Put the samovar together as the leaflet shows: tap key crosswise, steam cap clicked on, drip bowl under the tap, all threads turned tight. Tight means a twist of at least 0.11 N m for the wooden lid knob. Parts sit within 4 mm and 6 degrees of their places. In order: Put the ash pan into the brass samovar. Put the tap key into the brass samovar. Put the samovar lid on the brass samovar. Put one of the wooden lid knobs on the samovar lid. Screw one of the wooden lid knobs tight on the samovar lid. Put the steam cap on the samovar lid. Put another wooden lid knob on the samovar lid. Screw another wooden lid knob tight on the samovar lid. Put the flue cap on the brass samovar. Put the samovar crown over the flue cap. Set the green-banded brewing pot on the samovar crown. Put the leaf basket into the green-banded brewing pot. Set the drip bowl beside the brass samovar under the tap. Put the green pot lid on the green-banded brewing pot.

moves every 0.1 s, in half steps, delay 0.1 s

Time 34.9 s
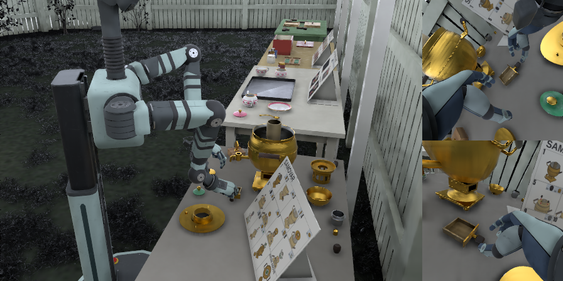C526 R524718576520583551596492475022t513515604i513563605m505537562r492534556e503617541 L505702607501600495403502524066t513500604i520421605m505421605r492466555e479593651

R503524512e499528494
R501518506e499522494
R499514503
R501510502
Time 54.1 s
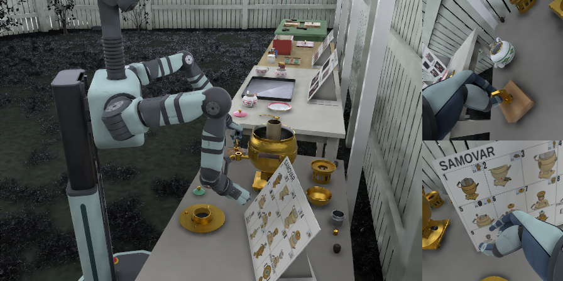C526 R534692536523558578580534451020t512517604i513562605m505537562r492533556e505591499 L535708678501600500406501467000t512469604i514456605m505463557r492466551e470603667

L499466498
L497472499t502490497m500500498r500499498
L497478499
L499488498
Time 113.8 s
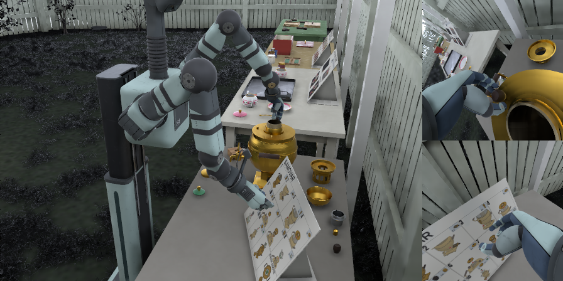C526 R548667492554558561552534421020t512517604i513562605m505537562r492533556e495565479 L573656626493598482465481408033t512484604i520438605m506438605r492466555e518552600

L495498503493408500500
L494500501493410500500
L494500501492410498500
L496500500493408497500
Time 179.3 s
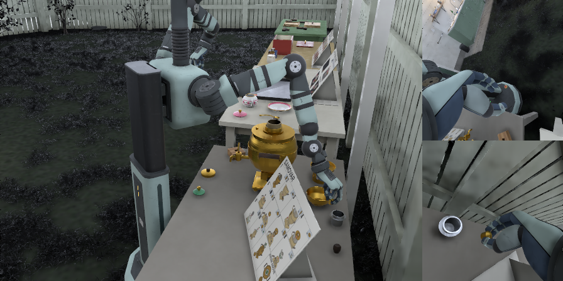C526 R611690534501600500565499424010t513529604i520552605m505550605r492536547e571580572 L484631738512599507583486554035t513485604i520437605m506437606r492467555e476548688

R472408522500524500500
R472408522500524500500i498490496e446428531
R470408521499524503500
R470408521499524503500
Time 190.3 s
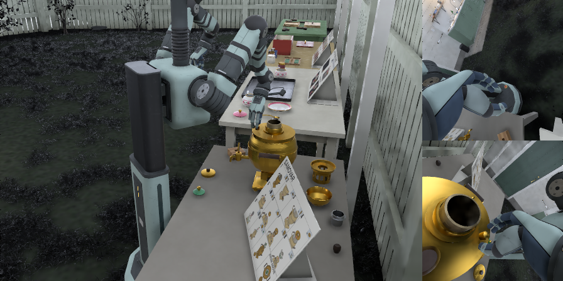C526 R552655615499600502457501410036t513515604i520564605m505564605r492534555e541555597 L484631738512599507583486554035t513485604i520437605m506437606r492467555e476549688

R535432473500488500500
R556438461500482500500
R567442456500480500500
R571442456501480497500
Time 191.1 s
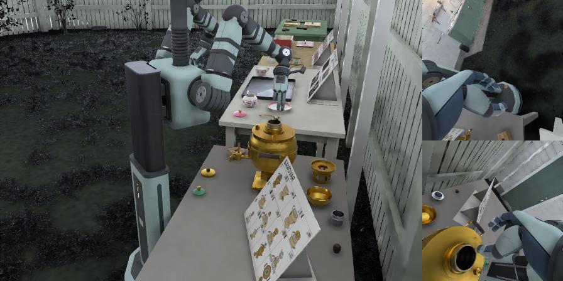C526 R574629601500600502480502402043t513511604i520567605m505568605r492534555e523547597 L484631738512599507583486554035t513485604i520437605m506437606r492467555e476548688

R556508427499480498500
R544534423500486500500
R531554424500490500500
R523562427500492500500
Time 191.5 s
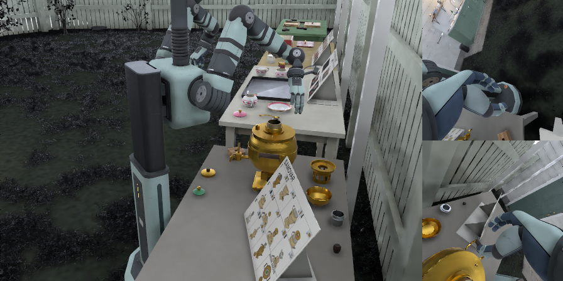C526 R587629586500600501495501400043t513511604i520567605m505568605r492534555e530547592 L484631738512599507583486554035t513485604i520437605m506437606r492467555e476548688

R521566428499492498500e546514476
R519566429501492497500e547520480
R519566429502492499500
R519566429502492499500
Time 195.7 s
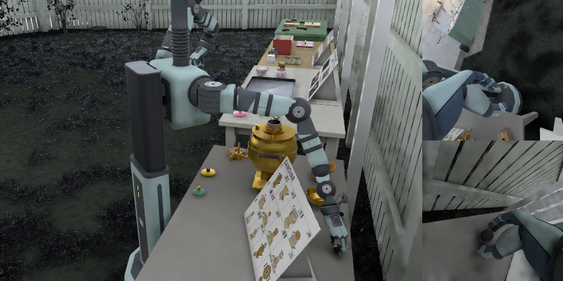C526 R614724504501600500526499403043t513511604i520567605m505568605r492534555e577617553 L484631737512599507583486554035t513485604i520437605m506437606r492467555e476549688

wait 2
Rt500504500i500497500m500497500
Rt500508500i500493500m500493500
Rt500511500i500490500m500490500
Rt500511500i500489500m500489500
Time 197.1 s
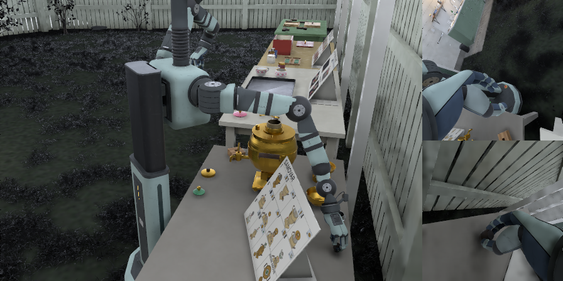C526 R614722504501600500526499403018t513525604i520556605m505556605r492534552e577616553 L484631737512599507583486554035t513485604i520437605m506437606r492467555e476549688

R497472499t503524490i497487496r500500498
R497476499
R498484501r500501498
R498492501
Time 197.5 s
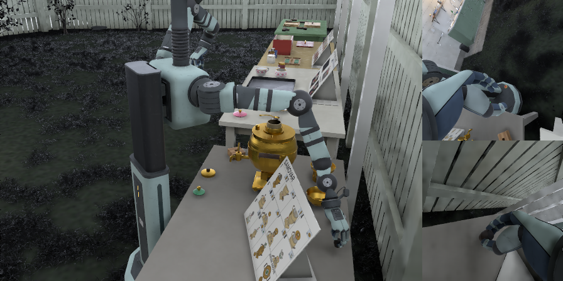C526 R614717504501600500526499403018t513525604i520556605m506556605r492534549e577611552 L484631737512599507583486554035t513485604i520437605m506437606r492467555e476549688

hold
Rr500501499
hold
R503488505500496500500
R512468516500488500500
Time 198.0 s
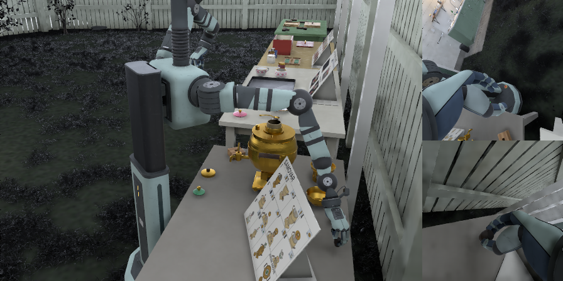C526 R614716504501600500526499403018t513525604i520556605m506556605r492536548e577610552 L484631737512599507583486554035t513485604i520437605m506437606r492467555e476549688

R522446528500480500500
R530428538500472500500
R535418544500468500500e493430530
R537416545500466500500
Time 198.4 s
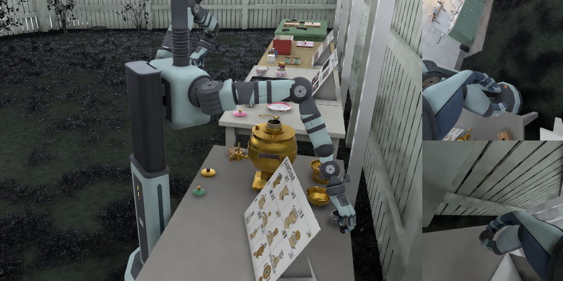C526 R620704511501600500542499409018t513525604i520556605m506556605r492536547e577600555 L484631737512599507583486554035t513485604i520437605m506437606r492467555e476549688

R536416543500468500500
R536418543500468500500
R536418543500468500500
R537416545502466499500
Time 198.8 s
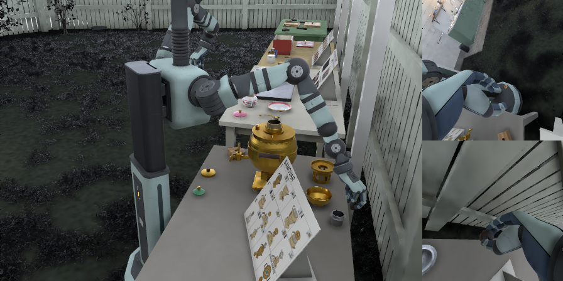C526 R628686520501600500563499422018t513525604i520556605m506556605r492536547e573585561 L484631737512599507583486554035t513485604i520437605m506437606r492467555e476548688

R537416545503466501500
R536416543501468502500
R537416545500468500500
R537416545500466500500t504524490m499487495
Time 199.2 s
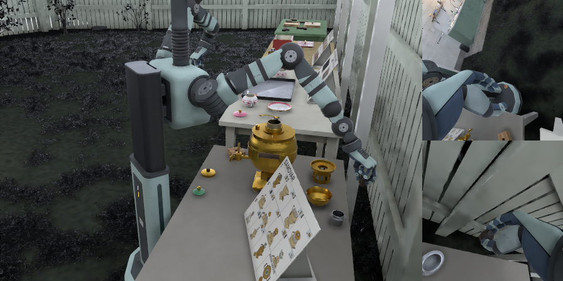C526 R636668530501600500580500440018t513525604i520556605m506556605r492536547e568573563 L484631737512599507583486554035t513485604i520437605m506437606r492467555e476548688

R537418545500466500500
R537418545500468500500
R534418547502468499500
R529420550502466499500
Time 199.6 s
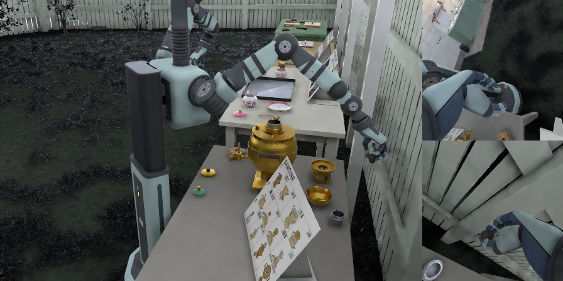C526 R645650540501600500592499462018t514525604i519556605m505556605r492536547e563565564 L484631738512599507583486554035t513485604i520437605m506437606r492467555e476548688

R519432554500464500500
R506450555500464500500
R493466554501464502500
R485478552501464502500
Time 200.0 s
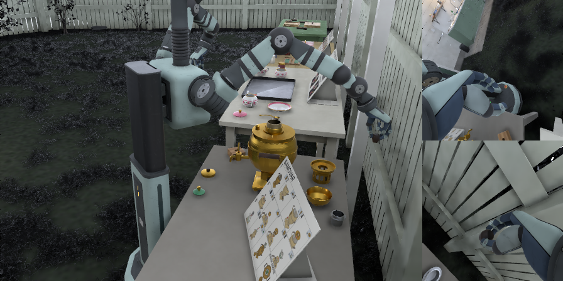C526 R648637553501600500600499491018t514525604i519556605m505556605r492536547e558560564 L484631738512599507583486554035t513485604i520437605m506437606r492467555e476548688

R478488549500464500500
R473492552502462499500
R468496555503462501500
R468498555501464502500
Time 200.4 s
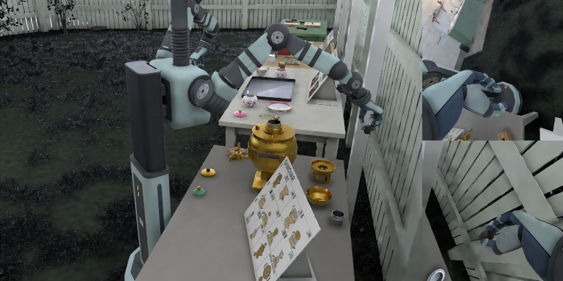C526 R643635564501600501598499519018t514525604i519556605m505556605r492536547e555557565 L484631738512599507583486554035t513485604i520437605m506437606r492467555e476548688

R468500555500464500500e493496516
R467498556500464500500
R467498556500464500500
R467498556503464501500
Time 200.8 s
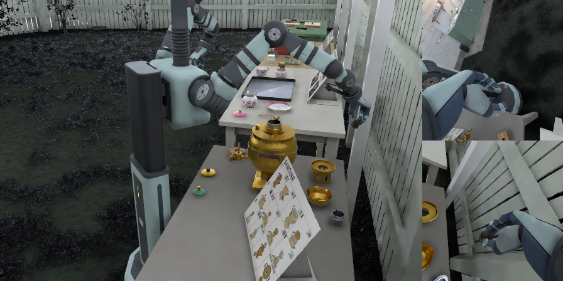C526 R638635575500600500591500542018t514525604i519556605m505556605r492536547e554556567 L484631738512599507583486554035t513485604i520437605m506437606r492467555e476549688

R468498555503464501500
R467498553500464500500t501524490m500488495
R468500555500464500500
R467500556501462502500
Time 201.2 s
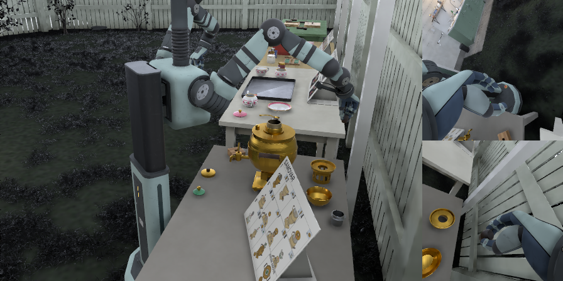C526 R630635589501600500574499567018t513525604i519556605m505556605r492536547e553555569 L484631738512599507583486554035t513485604i520437605m506437606r492467555e476548688

R470498550501466502500
R475498539500474500500
R484498524500484500500
R492498510
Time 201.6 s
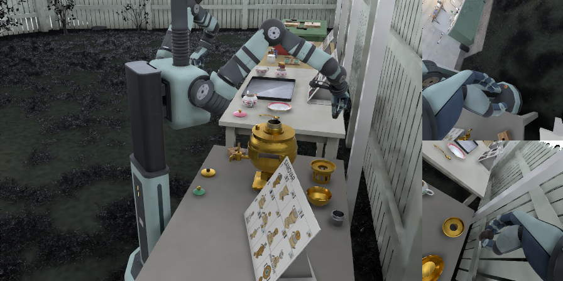C526 R626635597500600500560500580018t513525604i519556605m505556605r492536547e553555570 L484631738512599507583486554035t513485604i520437605m506437606r492467555e476549688

hold
hold
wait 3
R499500498500498500500
hold
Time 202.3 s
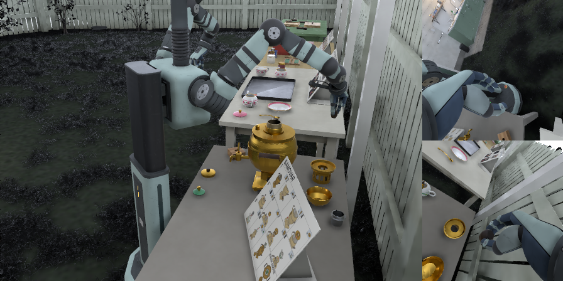C526 R625635598500600500559500581018t513525604i519556605m505556605r492536547e553555571 L484631738512599507583486554035t513485604i520437605m506437606r492467555e476548688

R497500499500500500500
hold
hold
hold
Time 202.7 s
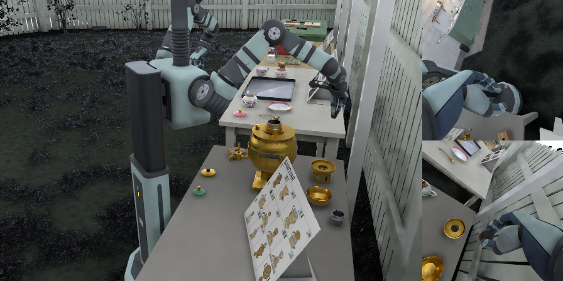C526 R626635598500600500559500581018t513525604i519556605m505556605r492536547e553555571 L484631738512599507583486554035t513485604i520437605m506437606r492467555e476548688

B497506496
B493516488
B488527479
R489492505 B484537472
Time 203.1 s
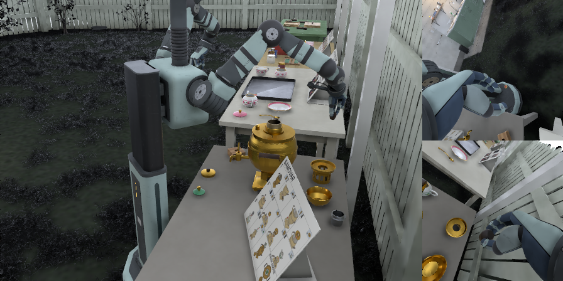C526 R623636596499600500561500580018t513525604i519556605m505556605r492536547e550555571 L484631739512599507585486551035t513485604i520437605m506437606r492467555e475548689

B480546467
B477552462
B476557457
B475560455
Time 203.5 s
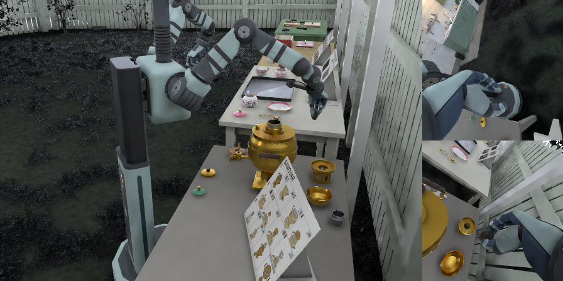C526 R599635593500600500570500572018t513525604i519556605m505556605r492536547e524555577 L479631752513599505590486541035t513485604i520437605m506437606r492467555e465548704

B475560455
B476557457
B478553460
B480547465
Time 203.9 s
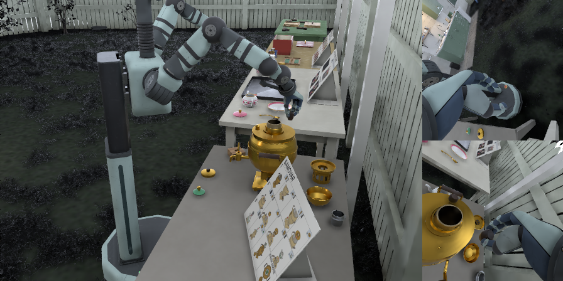C526 R576635592500600500578500562018t513525604i519556605m505556605r492536547e499555586 L478631766514599504595486529035t513485604i520437605m506437606r492467555e457549719

B483539471
B487529478
B492518486
B496508494
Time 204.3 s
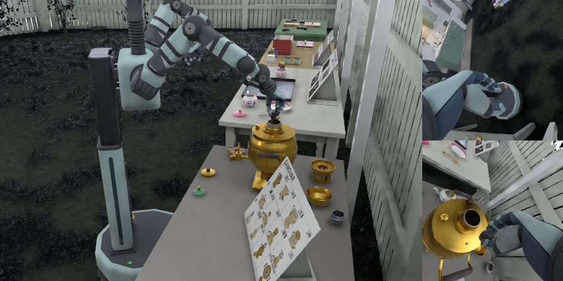C526 R564635594500600500582500557018t513525604i519556605m505556605r492536547e488556591 L477632773514599502596486522035t513485604i520437605m506437606r492467555e454549727

hold
hold
hold
hold
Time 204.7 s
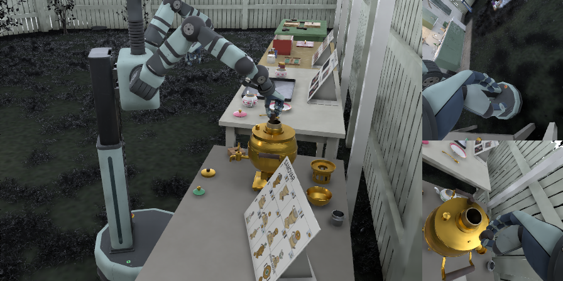C526 R564636593500600500583500556018t513525604i519556605m505556605r492536547e486556592 L478631772514599503597486522035t513485604i520437605m506437606r492467555e454549728

hold
R497512502
R498532501
R499550498
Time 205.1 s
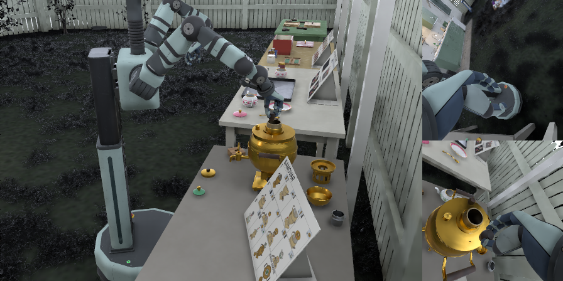C526 R563639593500600500583500556018t513525604i519556605m505556605r492536547e487557592 L477631773514599503597486522035t513485604i520437605m506437606r492467555e453548728

R499558498
R497552499
R496538500
R496520500
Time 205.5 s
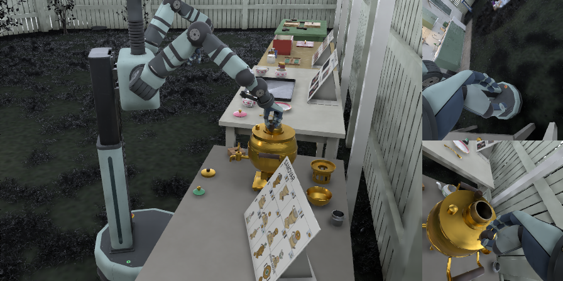C526 R563650593500600500583500556018t513525604i519556605m505556605r492536547e491561592 L478631773514599503597486522035t513485604i520437605m506437606r492467555e453548728

hold
hold
hold
R504502495
R511508491
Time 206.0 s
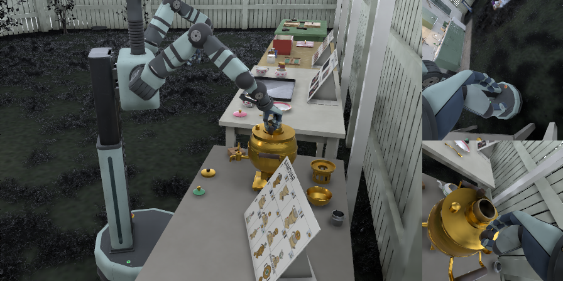C526 R563651593500600500583500556018t513525604i519556605m505556605r492536547e492562592 L478631773514599503597486522035t513485604i520437605m506437606r492467555e453548728

hold
R501502497
hold
hold
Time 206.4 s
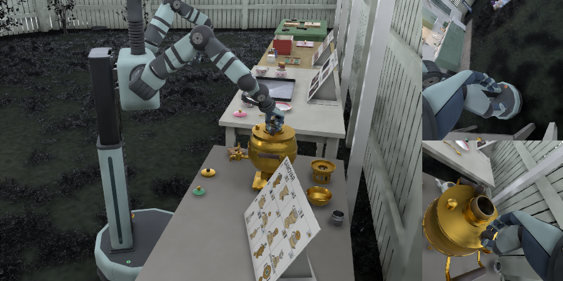C526 R565652592500600500583500556018t513525604i519556605m505556605r492536547e493563591 L478631773514599503597486522035t513485604i520437605m506437606r492467555e453548728

R496500500
R496504500
R498504501
R501502502
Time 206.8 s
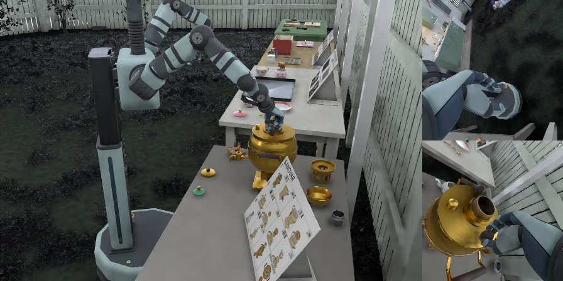C526 R564653592500600500583500556018t513525604i519556605m505556605r492536547e493563591 L478631773514599503597486522035t513485604i520437605m506437606r492467555e453548728

R499500503
R495500503
R494500501
R493500500
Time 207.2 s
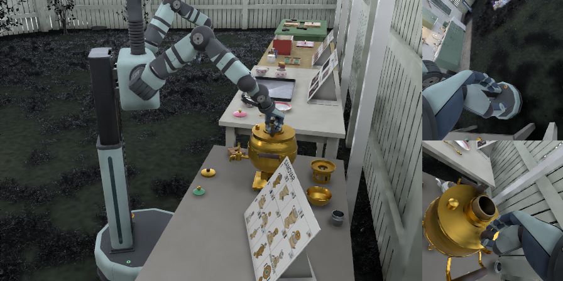C526 R565653593500600500583500556018t513525604i519556605m505556605r492536547e494564591 L478631773514599503597486522035t513485604i520437605m506437606r492467555e453548728

hold
R495502496
R497502495
R501502494
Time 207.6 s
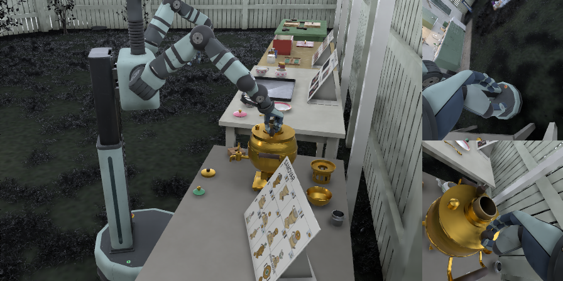C526 R564653592500600500583500556018t513525604i519556605m505556605r492536547e493564591 L478631773514599503597486522035t513485604i520437605m506437606r492467555e453548728

hold
R500500500
R499502503
R497502502
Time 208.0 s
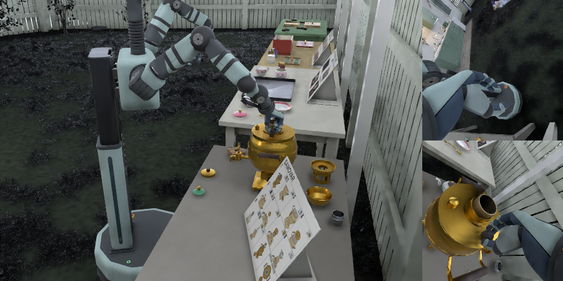C526 R565654592500600500583500556018t513525604i519556605m505556605r492536547e494564591 L478631773514599503597486522035t513485604i520437605m506437606r492467555e453548728

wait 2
Rt502523491i499487496
hold
R497498499500504500500
R497498499498524501500t502522492i499488497m499488495
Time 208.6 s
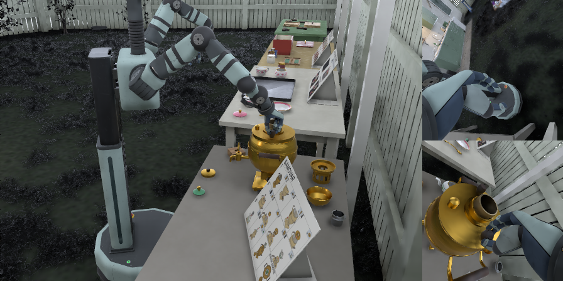C526 R564654592500600500583500556018t513525604i520556605m505556605r492536547e494564591 L478631773514599503597486522035t513485604i520437605m506437606r492467555e453548728

R498498501498548501500
R498500501498574501500t503521492i498490496
R497500499497594499500t503520493i498491497m500490496
R497500499497602499500t504519493i498492497m500491496
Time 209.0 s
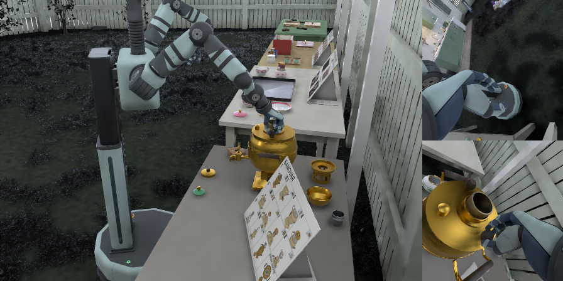C526 R565654592499600500597501526018t512525604i522555605m504555604r492536547e492560598 L478631773514599503597486522035t513485604i520437605m506437606r492467555e453548728

R497500499497604499500t504521492i498490497m500490496
R498502497497604499500t504522492
R498502497496604500500t503523491i497489497m500489496
R498500497497604499500t503524490i497488496m500489495
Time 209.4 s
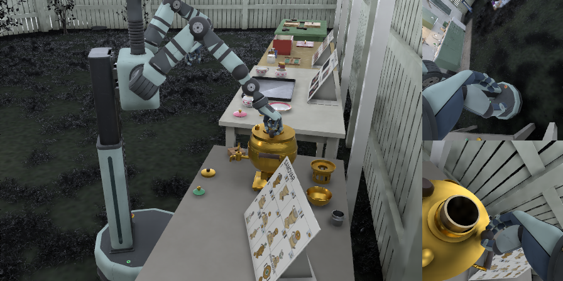C526 R564654593500600500588500452018t513525604i521555605m505555604r492536547e490560617 L478631773514599503597486522035t513485604i520437605m506437606r492467555e453548728

R501500497497606499500
R500500496497606499500t503524491
R500500496497604499500
R500500496497602499500
